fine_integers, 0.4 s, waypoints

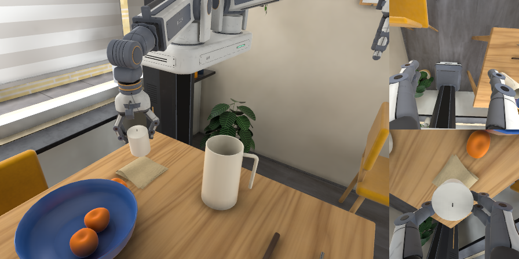R 159 -550 853, -2 8 -100, -72 -69 -4, 48, tips 0 -36 145, 12 33 146, -12 26 146. L 666 -80 1104, 0 0 -100, 0 -100 0, 126, tips 0 75 145, 12 -74 147, -12 -74 147. Camera 646 -978 1243, -48 72 -50, 82 57 3
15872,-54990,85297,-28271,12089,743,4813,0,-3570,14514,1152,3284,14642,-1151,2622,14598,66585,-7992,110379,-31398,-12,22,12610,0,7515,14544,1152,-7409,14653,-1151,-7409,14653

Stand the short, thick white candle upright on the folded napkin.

15812,-54895,81509,-28540,12205,437,3324,0,-1935,14123,1151,1732,14322,-1151,1785,14403,66583,-7984,110385,-31408,-13,12,12610,0,7516,14543,1151,-7409,14653,-1152,-7409,14653
